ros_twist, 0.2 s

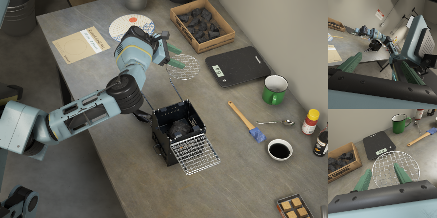R 680 -553 869, 41 -71 -58, -87 -49 -1, 63. L 443 119 1080, -9 -99 -7, -91 5 41, 110. Camera -703 -961 2307, 61 20 -77, 35 -94 3

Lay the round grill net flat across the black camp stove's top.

right_twist: {linear: {x: -0.139, y: -0.073, z: 0.166}, angular: {x: -0.04, y: -0.01, z: 0.14}}
right_gripper: {position: 0.061}
left_twist: {linear: {x: 0.000, y: 0.000, z: 0.000}, angular: {x: 0.00, y: 0.00, z: 0.00}}
left_gripper: {position: 0.110}
